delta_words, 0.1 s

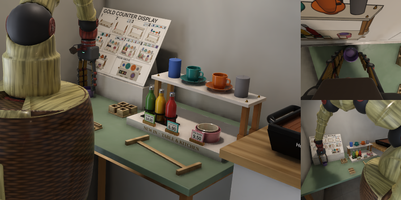R -244 611 1973, 0 100 -1, 74 -1 -68, 56. Base. Camera 635, 2 32 95, 100 -5 0

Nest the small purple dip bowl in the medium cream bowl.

R up 10 near 1 tipaway 0 close 3 B500500500
